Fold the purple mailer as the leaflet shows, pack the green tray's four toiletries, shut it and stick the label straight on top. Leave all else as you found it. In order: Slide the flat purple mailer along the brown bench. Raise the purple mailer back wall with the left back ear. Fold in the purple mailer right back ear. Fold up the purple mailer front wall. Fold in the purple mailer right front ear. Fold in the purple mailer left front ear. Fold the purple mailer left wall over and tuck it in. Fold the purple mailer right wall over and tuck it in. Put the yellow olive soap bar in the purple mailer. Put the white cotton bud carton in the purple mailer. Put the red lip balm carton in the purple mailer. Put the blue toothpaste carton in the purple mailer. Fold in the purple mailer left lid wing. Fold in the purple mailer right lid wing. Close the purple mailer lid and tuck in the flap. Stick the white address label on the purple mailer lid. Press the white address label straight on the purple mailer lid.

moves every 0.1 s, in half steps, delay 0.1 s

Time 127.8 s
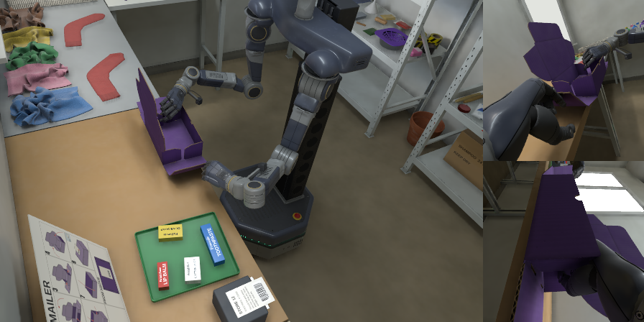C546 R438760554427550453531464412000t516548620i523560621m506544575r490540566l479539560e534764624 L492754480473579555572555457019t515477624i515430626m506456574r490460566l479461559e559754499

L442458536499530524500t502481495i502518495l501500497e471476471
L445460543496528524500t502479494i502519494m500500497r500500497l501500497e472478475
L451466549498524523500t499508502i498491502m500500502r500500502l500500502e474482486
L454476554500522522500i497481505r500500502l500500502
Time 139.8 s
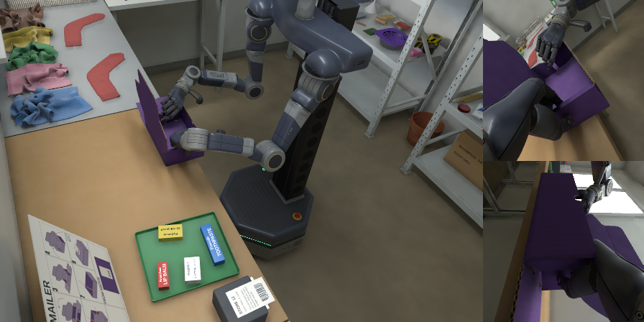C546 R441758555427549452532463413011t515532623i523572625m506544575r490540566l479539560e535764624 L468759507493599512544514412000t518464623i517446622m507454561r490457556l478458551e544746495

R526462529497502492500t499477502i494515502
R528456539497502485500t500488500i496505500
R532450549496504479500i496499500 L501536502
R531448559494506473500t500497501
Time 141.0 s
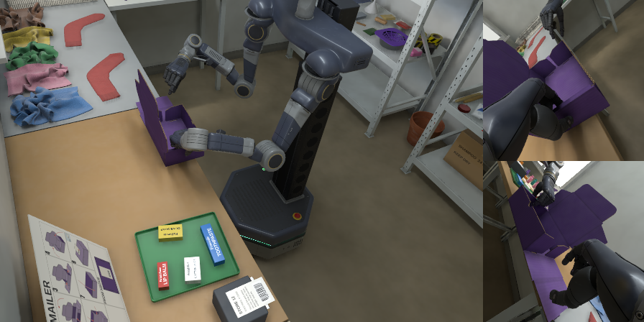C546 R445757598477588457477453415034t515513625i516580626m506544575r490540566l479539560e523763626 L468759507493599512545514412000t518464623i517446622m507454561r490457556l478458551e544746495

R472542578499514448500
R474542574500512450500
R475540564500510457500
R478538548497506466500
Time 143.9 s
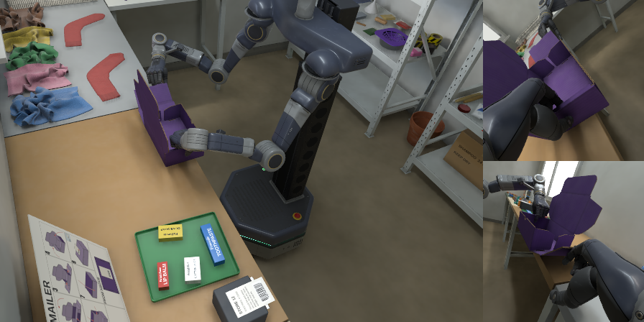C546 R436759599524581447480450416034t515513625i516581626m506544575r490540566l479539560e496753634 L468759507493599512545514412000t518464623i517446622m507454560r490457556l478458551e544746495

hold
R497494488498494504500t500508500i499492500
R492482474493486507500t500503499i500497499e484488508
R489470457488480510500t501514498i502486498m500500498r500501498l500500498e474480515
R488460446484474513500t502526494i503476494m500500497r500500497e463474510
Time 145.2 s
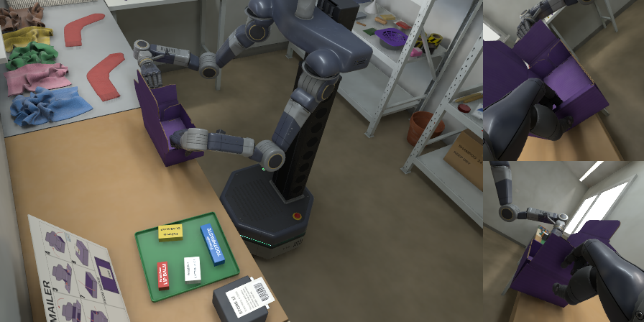C546 R438745569531571437527430434020t515525625i515576626m507544574r490540565l478539559e483745629 L468759507493599512545514412000t518464623i517446622m507454560r490457556l478458551e544746495

R512514471i499500500
R506510487497498499500i500498500
Ri500497500
Ri500497499
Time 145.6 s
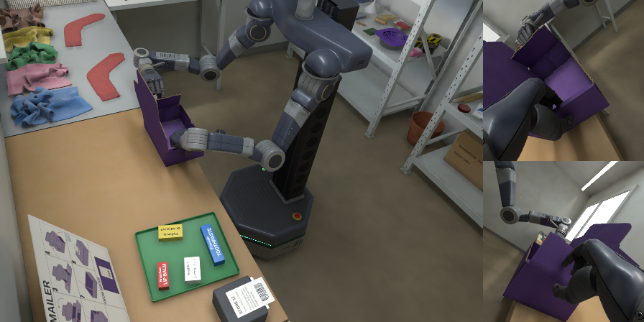C546 R440747564533568435529427438020t515524625i514575626m507544574r490540566l478539559e484746628 L468759507493599512545514412000t518464623i517446622m507454561r490457556l478458551e544746495

R501502494501500502500i501496499
Ri501496499
R501504497i501496500
R503508493
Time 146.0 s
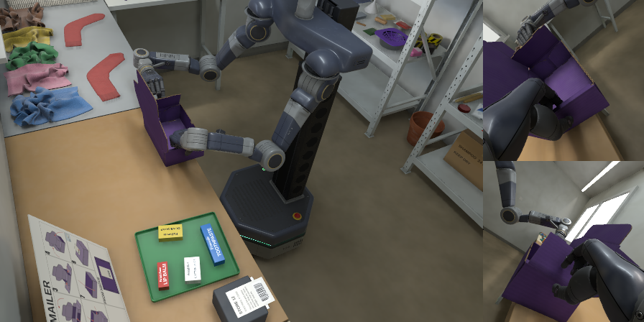C546 R440747564532568435530427438019t515524625i515572625m507544574r490540566l478539559e484746628 L468759507493599512545514412000t518464623i517446622m507454561r490457556l478458551e544746495

R507514486i500497500
R510520479503500501500
R511522476506500501500
R509520480512500504500
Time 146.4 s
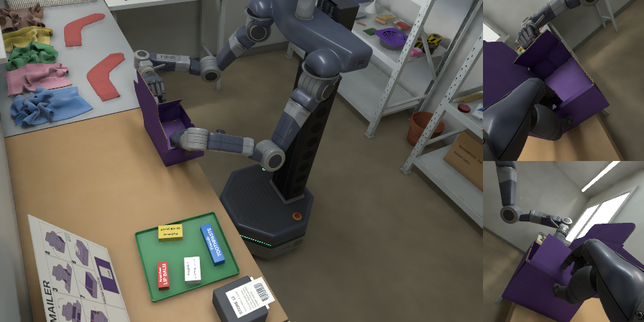C546 R441749561532569435530428438017t515524625i515569625m507544574r490540566l478539559e485747626 L468759507493599512545514412000t518464623i517446622m507454561r490457556l478458551e544746495

R505514485520500509500
R505508485529500515500
R505508485540500521500
R505510485547500524500i500501500
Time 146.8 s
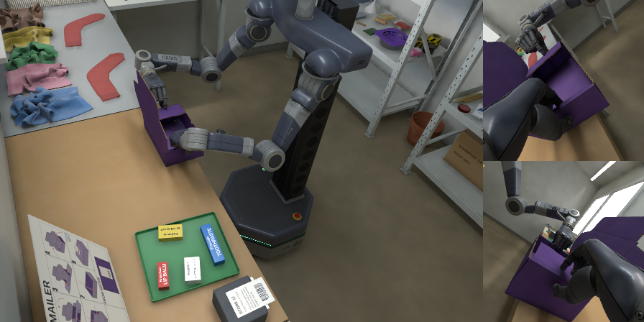C546 R442751559524584450537445425017t515524625i515568625m507544574r490540566l478539559e484746627 L468759507493599512545514412000t518464623i517446622m507454561r490457556l478458551e544746495

R505514485547502524500
R506516487548502526500
R503516491550500525500e477478501
R502520492550500525500
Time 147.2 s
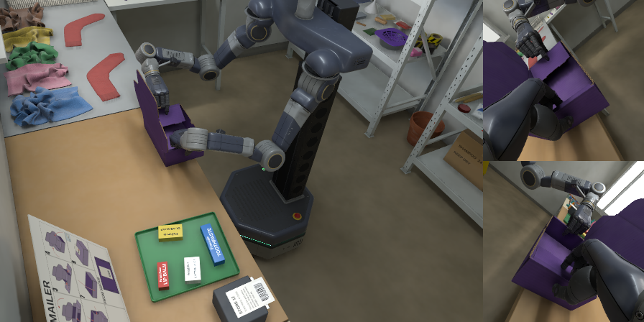C546 R443754557506598483544482412018t515524625i515570625m507544574r490540566l478539559e480743626 L468759507493599512545514412000t518464623i517446622m507454561r490457556l478458551e544746495

R502524492548500526500
R503524493547500524500
R502524496547502524500
R501522497543502522500i500498501
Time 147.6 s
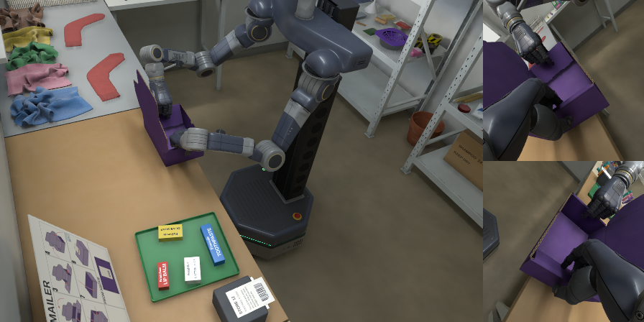C546 R443758557490599513544516412018t515524625i515570625m507544574r490540566l478539559e475738623 L468759507493599512545514412000t518464623i517446622m507454561r490457556l478458551e544746495

R499516496534500519500
R499512496522500512500
R499506498
R498504501503500501500
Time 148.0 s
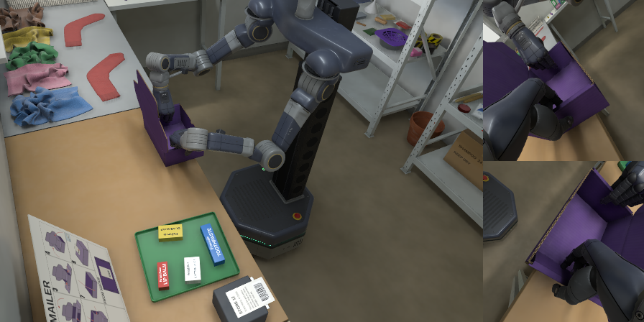C546 R443760557479592534541540418018t515523625i515570626m507544574r490540566l478539559e473735619 L468759507493599512544514412000t518464623i517446622m507454561r490457556l478458551e544746495

Ri500498499
hold
R497502502496500498500t501509498i501488497m500500499r500500499
R496496505490500495500m500500498r500500498l501500499
R495492508488500493500l501500498
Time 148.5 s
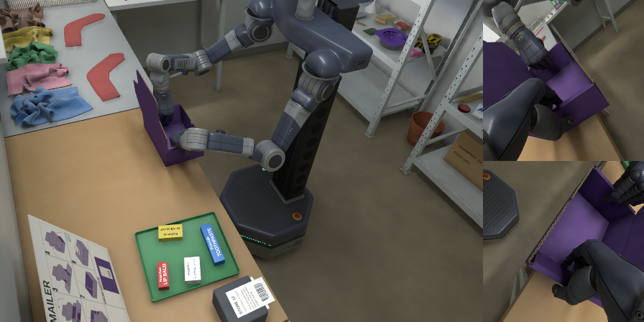C546 R443760557481593531541536416013t515528624i515569625m507544573r490540565l479539559e473736620 L468759507493599512545514412000t518464623i517446622m507454561r490457556l478458551e544746495

R495494508i502489498m500500498r500501498
R495498508i502488498m500500498r500501498l500500498
R494498509
R494498509t500501500i502489497
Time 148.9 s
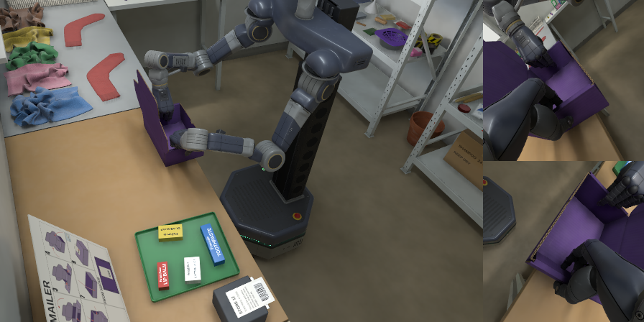C546 R443759558482594528542533416011t515530623i515569626m507544571r490541563l479540557e474736621 L468759507493599512545514412000t518464623i517446622m507454561r490457556l478458551e544746495

R494498509
hold
R494500509t500502500i501488498
R494500509i501488498
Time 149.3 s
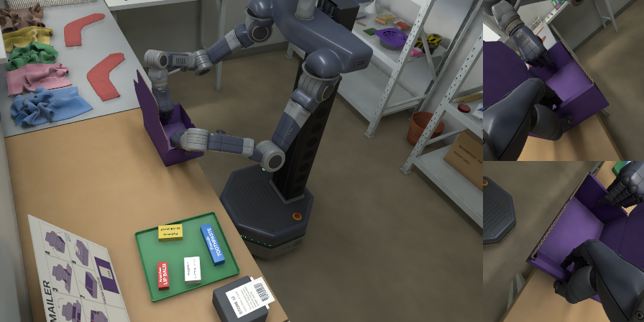C546 R442759558482594528542533416011t515531623i515571626m507544570r490541562l479539557e474736621 L468759507492599512544514412000t518464623i517446622m507454561r490457556l478458551e544746495

hold
hold
hold
R498502501
hold
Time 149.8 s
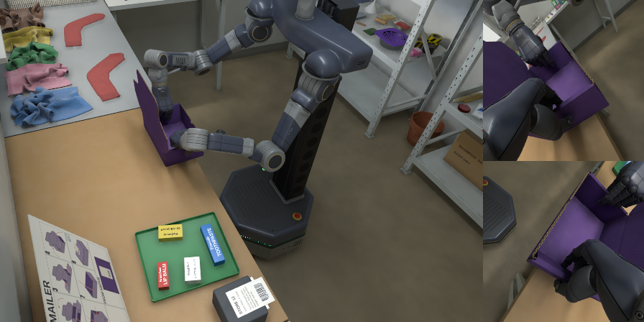C546 R442759559482594528542533416011t516532623i514572626m507544570r490541562l479539557e474736621 L468759507492599512544514412000t518464623i517446622m507454561r490457556l478458551e544746495

hold
hold
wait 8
R499508498507500503500i501492499
R500516493512500507500t500501500i500498500
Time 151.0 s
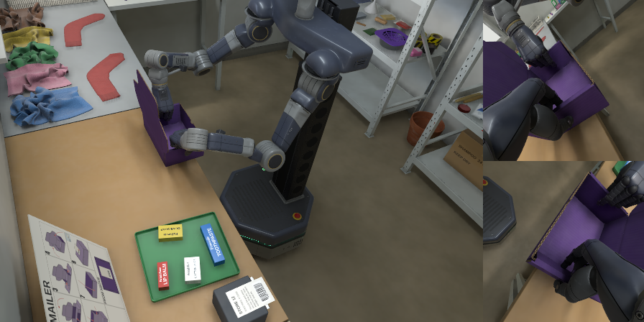C546 R443760558481593531541537417012t515530624i515570626m507544570r490541562l479539557e473736621 L468759507493599512544514412000t518464623i517446622m507454561r490457556l478458551e544746495

R501512494510500505500t500499500i500502500
R501508497t500500499i500503500
Rt500501499
R499506498500500500500i500501500
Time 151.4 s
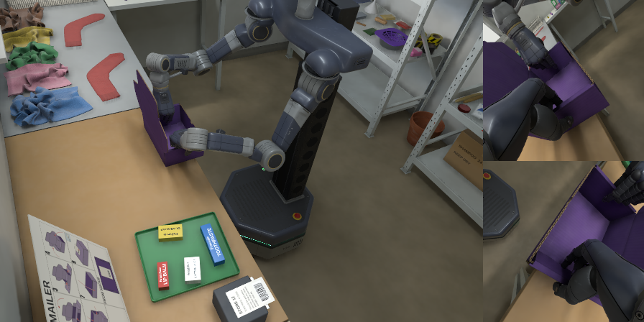C546 R443761558479592534541540418016t515527623i515573626m507544570r490541562l479539557e473735619 L468759507493599512544514412000t518464623i517446622m507454561r490457556l478458551e544746495

Rt500502500
hold
R501502497
Rt500503500
R501500497499500498500i501492498m499500504r500499504l500500503
R500496500492500495500t501514496i503479495m499500502r500500501l500500501
R497490502488500493500t503526491i505469490m500500498r500501498l500501498
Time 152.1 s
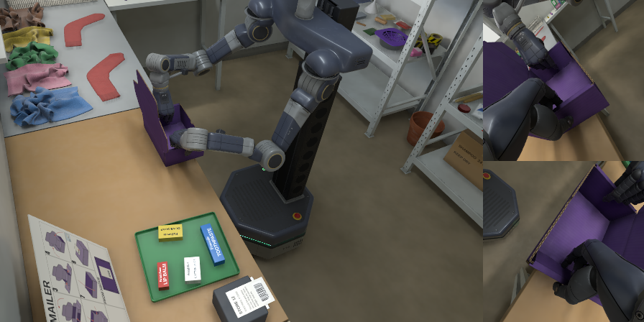C546 R443760558481593531541536416011t515530623i516569625m506543572r490541564l479539558e473736620 L468759507493599512545514412000t518464623i517446622m507454561r490457556l478458551e544746495

R496492505492500495500t503529489i504469489r500500497
R496496505m500500497r500500497
R496498505t503527489i505472489m500500497r500500497l501501498
R498498504500500500500t504526489m500500497l501501498
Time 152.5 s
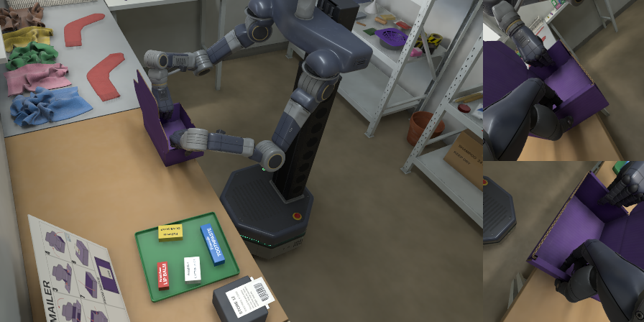C546 R442759558482594529542534416001t516536622i516559623m506544568r490541560l479541555e474736621 L468759507493599512545514412000t518464623i517446622m507454560r490457556l478458551e544746495

R498498504t503527488m500500497r499501497l500501498
R498498504t503527488i499482492m500500497l500500498
R497500507m500500497r500501498l500500498
R497500507i496481491m500500497r500501498l500500498
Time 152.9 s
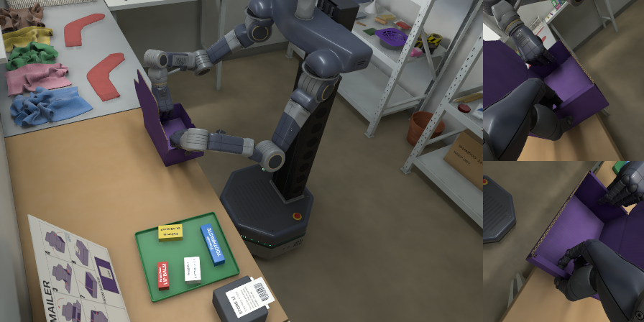C546 R442759558482594528542533415000t519536623i529555623m506545566r490542557l478541552e473736621 L468759507492599512544514412000t518464623i517446622m507454560r490457556l478458551e544746495

Rt501527487i491480490m500500497
hold
Rt506526487i500480491
hold
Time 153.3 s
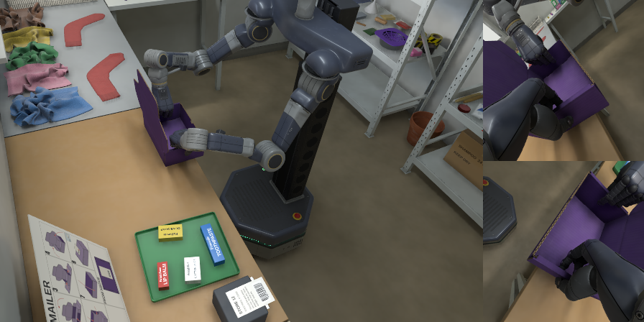C546 R442759559483594529542534416000t516537623i516557623m506547564r490543556l478542551e473736621 L468759507492599512544514412000t518464623i517446622m507454560r490457556l478458551e544746495

R495500503497500499500
R493496504484500494500t507527487i504482492
R493494507470502486500
R492494510461502480500
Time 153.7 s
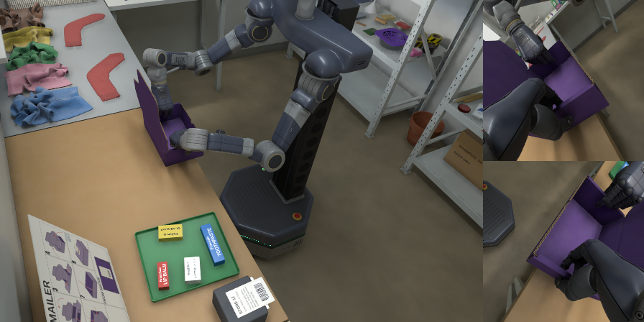C546 R442758559487597519544523413000t518536623i526554623m506548564r490543556l478542551e475738623 L468759507492599513544515412000t518464623i517446622m507454561r490457556l478458551e544746495

R494494513456502476500t505529485i495481490m500498500
R493492514456502476500
R492492513461502477500t505532484i496485492m500498500
R492496510476502485500t505533483i501489494
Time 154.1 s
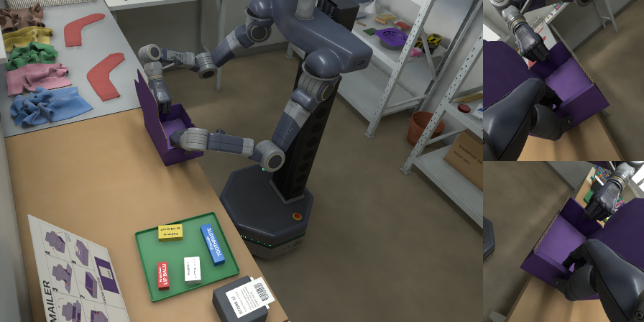C546 R442757559503599489545488412001t518535623i517554623m506548564r490543556l478542551e480743626 L468759507492599512544514412000t518464623i517446622m507454561r490457556l478458551e544746495

Rt506535483i503484494m500498500
Ri503482492
Rt505531484i503478490
Rt504530485i501475488m500498500
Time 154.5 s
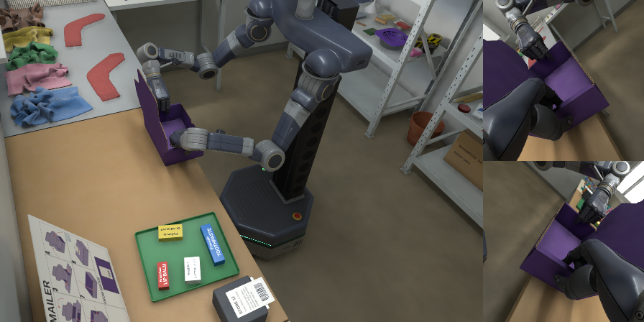C546 R442757560504599487544486412000t520539623i521557625m506548564r490543556l478542551e480743627 L468759507493599512544514412000t518464623i517446622m507454561r490457556l478458551e544746495

hold
R501500497i504477489m500498499
R501500497
R501500497
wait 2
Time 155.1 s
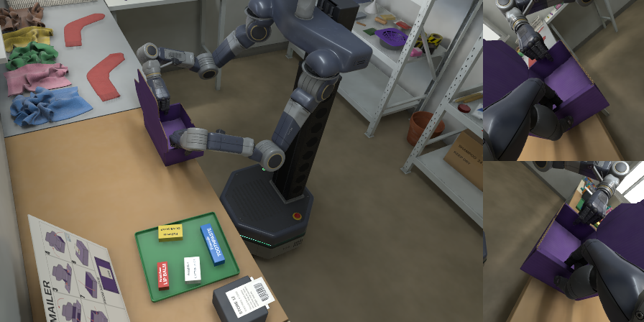C546 R442757560505599487545486412000t518538623i516556625m506547563r490543556l478542551e480743627 L468759507493599512544514412000t518464623i517446622m507454561r490457556l478458551e544746495

R501504497
R501510497
R501514497t505531484i504479490
R501516497
R499518496
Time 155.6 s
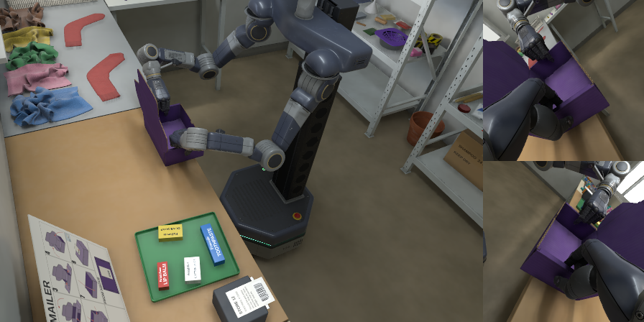C546 R442758560504599486545485412000t518538623i517556624m506547562r490543556l478542551e481744627 L467759507492599512545514412000t518464623i517446622m507453561r490457556l478458551e544746495

R501524497t505530485
R501530497
R501532497t501528487i505474486 L504538499
R501534497
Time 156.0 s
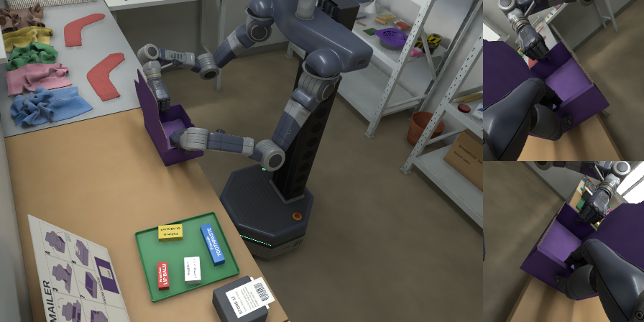C546 R442758560504599485545485412000t518538623i516556624m506547562r490543556l478542551e481744627 L468759507492599512545514412000t518464623i517446622m507453561r490457556l478458551e544746495

hold
hold
R499526498 L503528498
R499516498 L503520498
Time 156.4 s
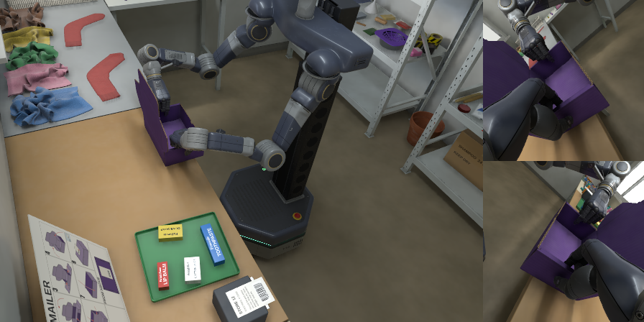C546 R442758560504599486545486412000t518538623i516556624m506547561r490543556l478542551e481744627 L468759507493599512545514412000t518464623i517445622m507453561r490457556l478458551e544746495

R499508498 L503510498
R500500500 L503502498
R500498500 L503500498
hold
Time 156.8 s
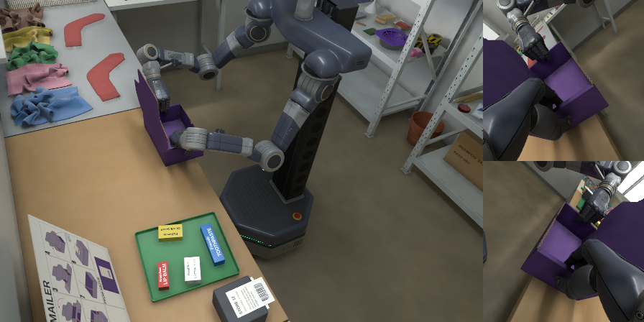C546 R442758560505599487544486412000t517538623i516556624m506546562r490543556l478542551e481744627 L468759507494599512545514412000t517463623i517445623m507454562r490457556l478458551e544746495

hold
hold
hold
R501500502 B501500500
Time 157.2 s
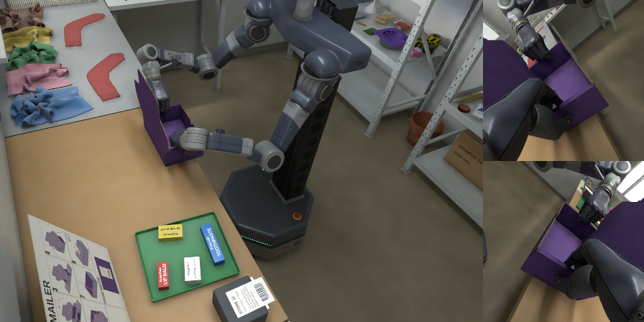C546 R442758560505599487544486412000t517538623i516556624m506546562r490543556l478542551e481744627 L468759507494599512545514412000t517463622i517445623m507454562r490457556l478458551e544746495

B507503500
B519508500
B532513499
B541516499
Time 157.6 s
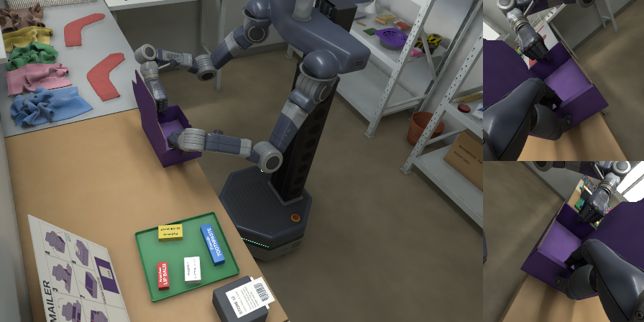C546 R435758553505599486544486411000t517538623i516556624m506546562r490543556l478542551e476744621 L461759500494599512545514412000t517463622i516445623m507454562r490457556l478458551e539746489

B544517500
B542516500
B534513499
B522508499
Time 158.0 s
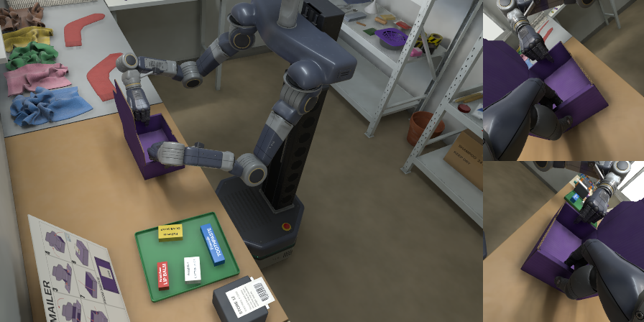C546 R423758539505599487544486411000t517538623i516556624m506546562r490543556l478542551e463744607 L449759486494599513545514412000t517463622i516445623m507454562r490457556l478458551e526746475

B509503500
hold
hold
hold
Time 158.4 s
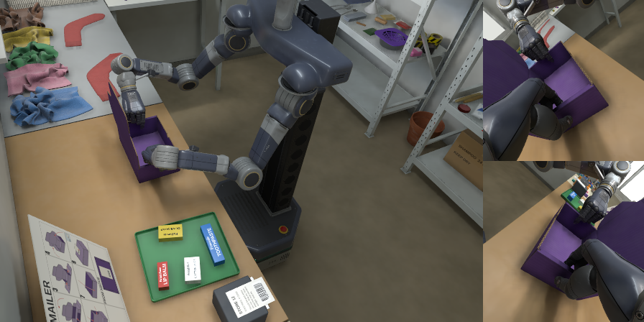C546 R422758539505599487544486411000t517538623i516556624m506546562r490543556l478542551e461744605 L448759486494599512545514412000t517463622i516445623m507454562r490457556l478458551e524746473

hold
hold
hold
hold
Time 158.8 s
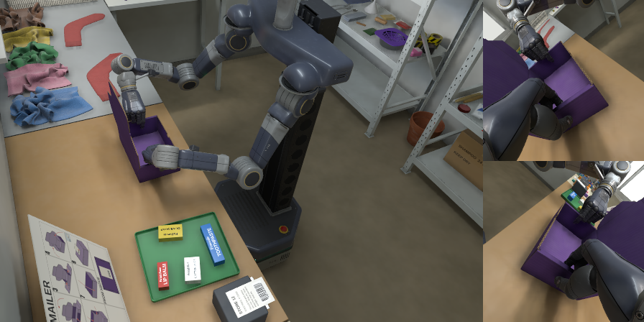C546 R422758538505599487544486411000t517538623i516556624m506546562r490543556l478542551e461744605 L448759485494599512545514412000t517463622i516445623m507454562r490457556l478458551e524746473

Rt502521491i504480491 L503498501500500500500t501482493i503516493
Rt501507498i501493498 Lt500494498i501506498
Rt500499500i500501500 Lt500501500i500499500m500500501
Rt500498500i500502500 Lt500502500i500498500m500499500
Rt500497500i500503500 Lt500503500i500497500
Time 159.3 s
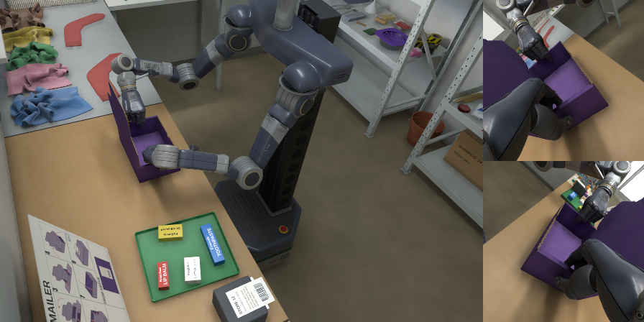C546 R422758538505599487544486411001t517536624i516558625m506546562r490543556l478542551e461744605 L448759485494599512545513412002t517465623i516443624m507454562r490457556l478458551e524746473

Rt500496500i500503500 Lt500504500i500497500
Rt499486500i499513500m500498504r500500503l500499504 Lt499514501i499485501m500500503r500502503l500502504
Ri499511500m500498509r500499504l500499503 Lt499522502i499476502m500502505r500504505l500501503
Ri499508500m500499507r500498507l501498506 Lt499520501m500503509r500501505l501502506
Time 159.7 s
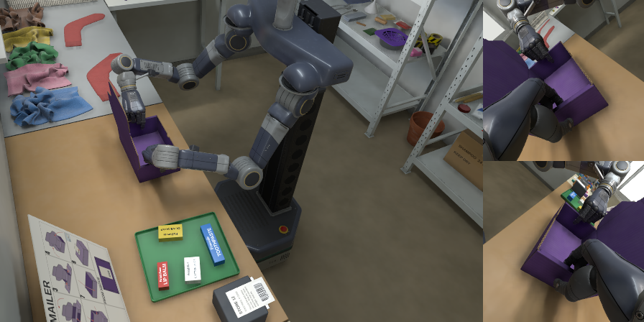C546 R422758538505599486544485411017t516525624i515569625m506544565r490542559l478541554e461744605 L448758485494599512545514412023t516478624i515427625m507454564r490459559l478460554e524746473

Ri500503500m500500511r500499504l500499503 Lt499513500i499488500m499502507r500501503l501500503
Rt500499501m500501510r500501503l500500503 Lm499501510r500500502l500500503
Rm500502511r500500502l500500502 Li500498500m499500510r500500502l500500502
Rm499502509r500500502 Lm500501509r500500502
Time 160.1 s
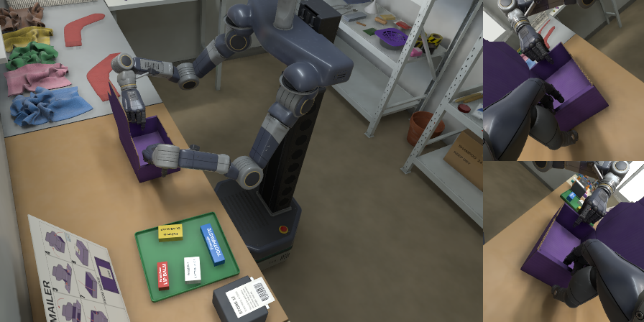C546 R422757539505599486544485411021t515521624i515572625m507542572r490542563l478540557e461744605 L448758485493599512545514412039t515491624i515416625m506457570r490460562l478460557e524746473

Rm499502508 Lm500499508r500500502
Rm499503507r500499501l501500501 L499510503r500500502l501500501
Rr500499501 Lm500497507r500500502
R504504495 L499506503
R504484495r500500501 L499486503
